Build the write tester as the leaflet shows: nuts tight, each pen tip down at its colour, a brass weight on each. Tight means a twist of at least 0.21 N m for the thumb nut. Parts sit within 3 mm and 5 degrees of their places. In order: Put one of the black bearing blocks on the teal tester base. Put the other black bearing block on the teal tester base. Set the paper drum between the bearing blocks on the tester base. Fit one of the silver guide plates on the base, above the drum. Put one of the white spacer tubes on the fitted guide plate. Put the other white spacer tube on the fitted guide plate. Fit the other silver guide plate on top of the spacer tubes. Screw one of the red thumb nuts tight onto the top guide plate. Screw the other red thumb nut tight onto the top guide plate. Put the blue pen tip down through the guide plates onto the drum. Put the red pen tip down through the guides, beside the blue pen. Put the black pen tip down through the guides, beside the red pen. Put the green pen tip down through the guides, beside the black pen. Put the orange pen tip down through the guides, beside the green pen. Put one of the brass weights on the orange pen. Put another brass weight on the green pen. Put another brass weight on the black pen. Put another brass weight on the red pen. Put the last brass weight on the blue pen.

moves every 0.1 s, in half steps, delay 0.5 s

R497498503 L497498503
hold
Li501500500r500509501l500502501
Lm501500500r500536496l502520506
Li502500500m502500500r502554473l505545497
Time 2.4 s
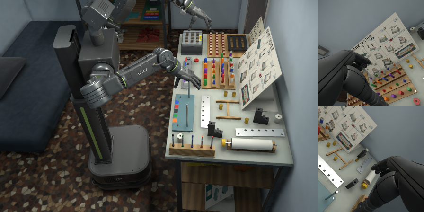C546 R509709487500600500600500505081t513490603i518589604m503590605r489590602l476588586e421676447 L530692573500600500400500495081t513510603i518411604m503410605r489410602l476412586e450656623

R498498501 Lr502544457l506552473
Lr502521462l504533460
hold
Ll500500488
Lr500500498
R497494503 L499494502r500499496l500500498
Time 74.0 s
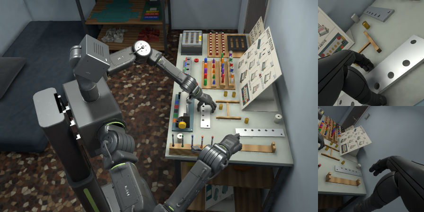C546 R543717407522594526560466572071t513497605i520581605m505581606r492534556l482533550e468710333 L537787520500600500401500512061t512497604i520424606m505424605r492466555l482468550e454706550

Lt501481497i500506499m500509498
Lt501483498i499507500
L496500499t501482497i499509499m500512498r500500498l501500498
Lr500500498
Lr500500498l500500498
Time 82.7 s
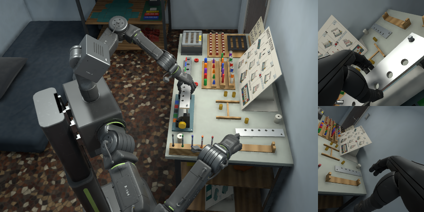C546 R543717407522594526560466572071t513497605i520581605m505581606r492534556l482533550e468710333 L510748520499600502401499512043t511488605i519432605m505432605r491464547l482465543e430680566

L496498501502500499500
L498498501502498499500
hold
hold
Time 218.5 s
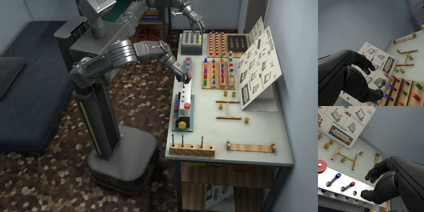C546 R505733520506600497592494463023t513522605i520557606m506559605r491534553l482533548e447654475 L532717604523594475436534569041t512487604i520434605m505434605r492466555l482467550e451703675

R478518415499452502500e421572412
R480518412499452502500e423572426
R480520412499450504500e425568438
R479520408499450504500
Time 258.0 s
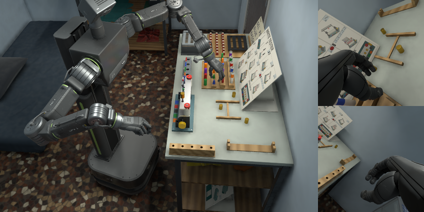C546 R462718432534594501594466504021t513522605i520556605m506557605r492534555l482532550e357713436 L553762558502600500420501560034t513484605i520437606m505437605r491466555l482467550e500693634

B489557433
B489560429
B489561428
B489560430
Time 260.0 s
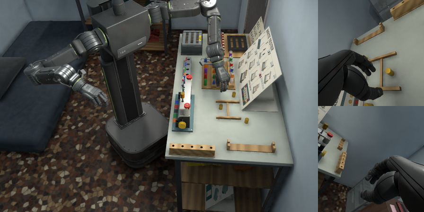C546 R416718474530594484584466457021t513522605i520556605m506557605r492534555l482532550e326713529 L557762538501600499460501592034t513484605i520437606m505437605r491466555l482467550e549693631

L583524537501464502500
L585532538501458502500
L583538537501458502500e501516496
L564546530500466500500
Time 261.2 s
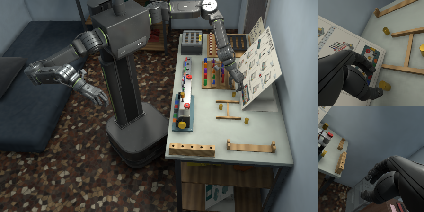C546 R416718474530594484584466457021t513522605i520556605m506557605r492534555l482532550e326713529 L579774547499600500432500573034t513484605i520437606m505437605r491466555l482467550e549699632

L499522502
L497542505
L499556504501498498500
L499554504t500495500i500504500m500503500
L499538502t500490500i500509500m500509500
L499520502500500500500t500486500i500513500m500512500
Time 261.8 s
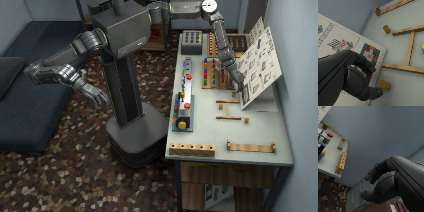C546 R416718474530594484584466457021t513522605i520556605m506557605r492534555l482532550e326713529 L580775547500600500432500573034t513484605i520437606m505437605r491466555l482467550e549699632

L498508501i500512500m500512500
Lt500495498i500503499m500502499
Lt501492497i499503498m500502498r500500498l500500498
Lt501491496i499501498l501500498
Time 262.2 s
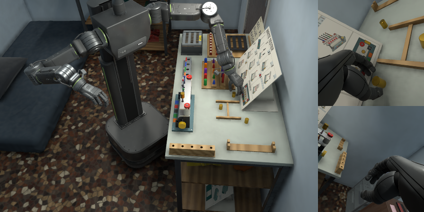C546 R416718474530594484584466457021t513522605i520556605m506557605r492534555l482532550e326713529 L580782547500600500431500573033t513483605i520438606m505438605r491466555l482467550e549703630

Lt501489497i499505498m500505498r500500498
Lt501490498i499506499r500500498l501500498
hold
Lm499505499r500500498l500500498
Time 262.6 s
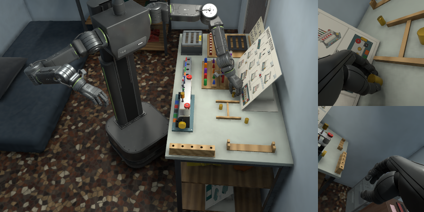C546 R416718474530594484584466457021t513522605i520556605m506557605r492534555l482532550e326713529 L579785547500600500431500573015t512475606i520448606m506448606r491466555l482467550e549705629

L499488502
L494470500r500500498l500500498
L479446491500498500500e502470506
L455428481500496500500r500499498l500499498e500462500
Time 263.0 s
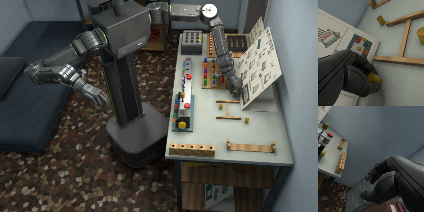C546 R416718474530594484584466457021t513522605i520556605m506557605r492534555l482532550e326713529 L579785547500600501431500573014t513473604i520447605m506447605r491466553l483467548e549705629

L431416469500494500500
L415412462500492500500
L407412455500490500500r500499499l500499499
L402412453500488500500
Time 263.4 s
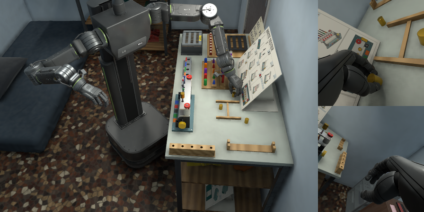C546 R416718474530594484584466457021t513522605i520556605m506557605r492534555l482532550e326713529 L579784547500600500431500573014t513473605i520447606m505447606r491466551l482467546e549704629

L400414453500486500500e490460449
L398414454500484500500e486454442
L398416454500482500500e481454433
L395418452500480500500e475450426
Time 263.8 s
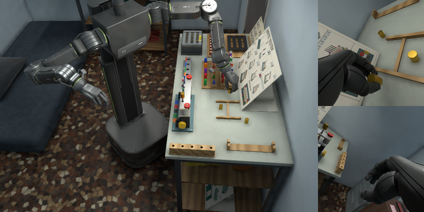C546 R416718474530594484584466457021t513522605i520556605m506557605r492534555l482532550e326713529 L570771543500600500429500570014t513473605i520447606m505447606r491465549l482466544e549698629

L395418452500480500500e462430417
L395418452500480500500e447408413
L395420452500482500500e427390410
L395420452500484500500e412386416
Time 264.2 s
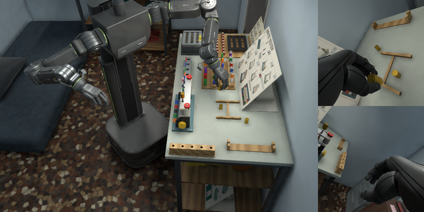C546 R416718474530594484584466457021t513522605i520556605m506557605r492534555l482532550e326713529 L554757535500600500424500565014t513473605i520447606m505447606r492464548l482465543e548691623

L395422452500486500500e399388422
L395422452500488500500e389398429
L400430455500490500500e397422437
L408442459500492500500e417452446
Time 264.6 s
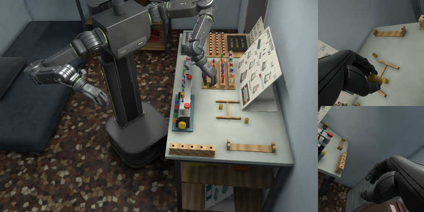C546 R416718474530594484584466457021t513522605i520556605m506557605r492534555l482532550e326713529 L537744527500600500417500556014t513473605i520447606m505447606r492464548l482465543e542681610

L427466468e442480456
L453494480e466498468
L477510492499498502500
hold
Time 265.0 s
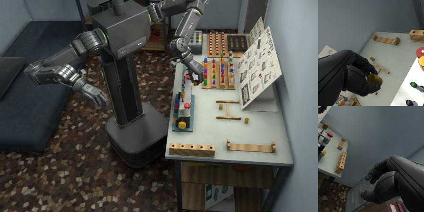C546 R415718474530594484584466457021t513522605i520556605m506557605r492534555l482532550e326713529 L520731519501600500413500549014t513473605i520447606m505447606r492464548l482465543e527662597

hold
L499500502
hold
Lt500491497r500500499
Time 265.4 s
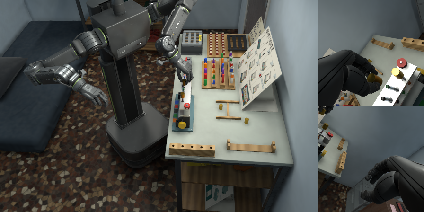C546 R415718474530594484584466457021t513522605i520556605m506557605r492534555l482532550e326713529 L507725512501600500411501545014t513473605i520447606m505447606r492464548l482465543e516656589

L501500504
L502510506502500499500
L503520510
L503528512
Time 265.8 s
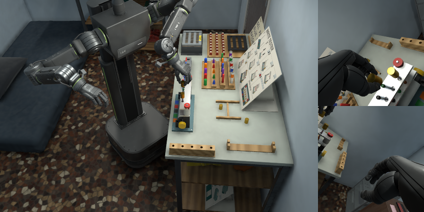C546 R416718474530594484584466457021t513522605i520556605m506557605r492534555l482532550e326713529 L506726512500600500411500545014t513473605i520447606m505447606r492464548l482465543e515657588

L503530510501500498500
L502528508
L501524504
L495518497
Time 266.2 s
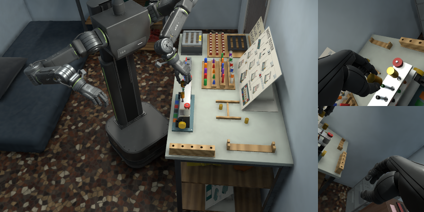C546 R416718474530594484584466457021t513522605i520556605m506557605r492534555l482532550e326713529 L506727512500600500411500545014t512474605i520448606m505447606r492465547l482465543e515657588

L489510491
L491506490
hold
L499502502
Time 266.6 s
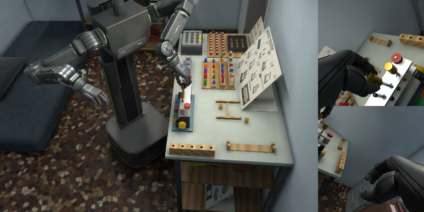C546 R416718474530594484584466457021t513522605i520556605m506557605r492534555l482532550e326713529 L506732513501600501411500545014t512474605i520448606m505447606r492465547l482465543e516659587

L500502508
L501502510
L502504508
L505504503
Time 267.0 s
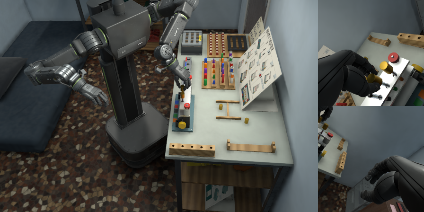C546 R416718474530594484584466457021t513522605i519556605m506557605r492534555l482532550e326713529 L505734512501600501411500545014t512474605i520448606m505447606r492465547l482465543e515661585

L508504498
L508504498
L504506499
L501506502
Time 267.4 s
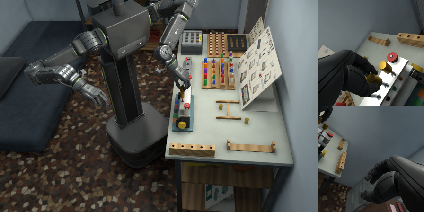C546 R416718474530594484584466457021t513522605i520556605m506557605r492534555l482532550e326713529 L505735512501600501411500545014t512474605i520448606m505447606r492465547l482465543e515661585

L499506504
L499504504e495498497
L499506504t501493498i499504498m500503498
Lt500498500i500502500m500501500
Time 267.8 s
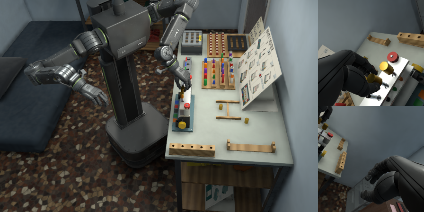C546 R416718474530594484584466457021t513522605i519556605m506557605r492534555l482532550e326713529 L506736511501600501411500545014t512474605i520448606m505447606r492465547l482465543e515662585

Lt500501500i500499500m500499500
Lt500501500i500498500m500498500
L501500504t500502500i500498500m500498500
L501494504t500502500i500497500m500497500
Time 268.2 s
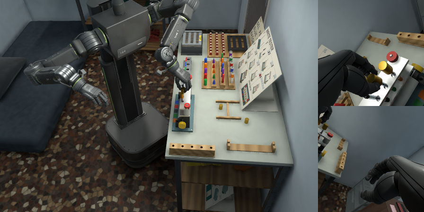C546 R416718474530594484584466457021t513522605i519556605m506557605r492534555l482532550e326713529 L506737511501600501411500545014t512474605i520448606m505447606r492465547l482465543e515662584

L501488504t500505500i500494500m500495500r500500501l500500501
L499486504t501506500i500493500m500494500r500501504l500501503
Li500495500r500501503
Lr500501506l501502503
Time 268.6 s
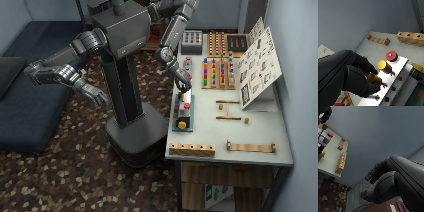C546 R415718474530594484584466457021t513522605i520556605m506557605r492534555l482532550e326713529 L505737511501600501411500545017t512475605i520447606m505446606r492465547l482465543e515662584

L501498502r500501504l501501503
Lr500501504
Li500501500r500500502
L501486504t500499500i500502500m500501500l500500501
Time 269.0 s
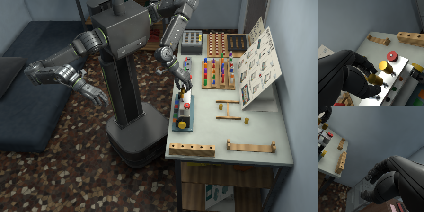C546 R416718474530594484584466457021t513522605i520556605m506557605r492534555l482532550e326713529 L506736512501600501411500545026t512480605i520441606m505441605r492465549l481466544e515661585

L503464503l500500501
L519454507500502500500l500500501
L539466514
L566498521501504502500e534502532
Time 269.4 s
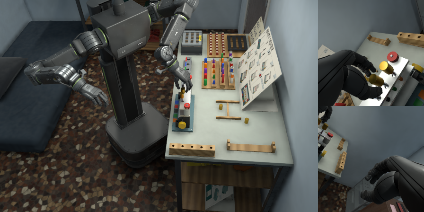C546 R416718474530594484584466457021t513522605i520556605m506557605r492534555l482532550e326713529 L505736512501600501411500545031t513482605i520439606m505439606r492466554l482467548e515661585

L590532527500506500500
L606560529498508501500t500503500i500497500m500497500
L611578532498510501500e571554538
L611590532498512501500e583582543
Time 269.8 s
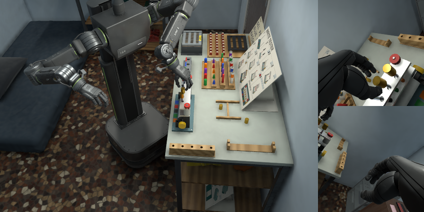C546 R416718474530594484584466457021t513522605i520556605m506557605r492534555l482532550e326713529 L506732512501600501411501545029t513481605i520440606m505440606r492466555l482467549e515660586

L609594532498514501500e584600547
L607598533498514501500e576608549
L606598531498512501500e561600547
L604600529498512499500e550600544
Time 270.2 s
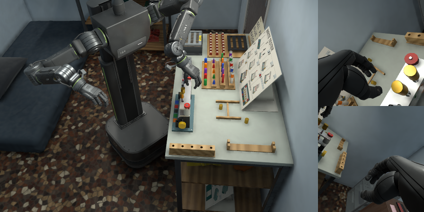C546 R416718474530594484584466457021t513522605i520556605m506557605r492534555l482532550e326713529 L519735515501600501412500548029t513482605i520440606m505439606r492466556l482467550e522661592

L600604530e537592535
L586598526499506498500
L564586520500504500500
L537562513
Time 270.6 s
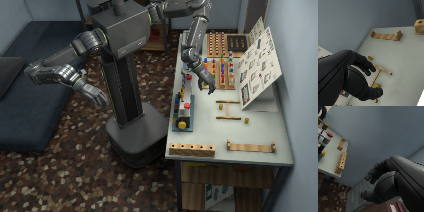C546 R416718474530594484584466457021t513522605i520556605m506557605r492534555l482532550e326713529 L537750519500600501416500554034t513484605i520438606m505437606r492466556l482467550e536676600

L517536508
hold
hold
hold
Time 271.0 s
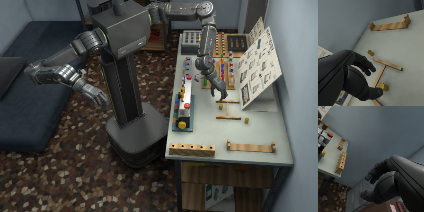C546 R416718474530594484584466457021t513522605i520556605m506557605r492534555l482532550e326713529 L553766523500600500419500559034t513484605i520438606m505437606r492466556l482467550e543690606

hold
L501522502
L499544502
L499556502498502501500
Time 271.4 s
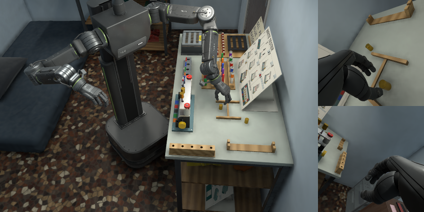C546 R416718474530594484584466457021t513522605i519556605m506557605r492534555l482532550e326713529 L558774525500600501420500560034t513484605i520438606m505437606r492466556l482467550e544696606

L499554502t500496500i500504500m500503500e498548492
L501538504t500490500i500510500m500509500e499540498
Lt500487500i500514500m500513500
L501508504t500488500i500507500m500512500
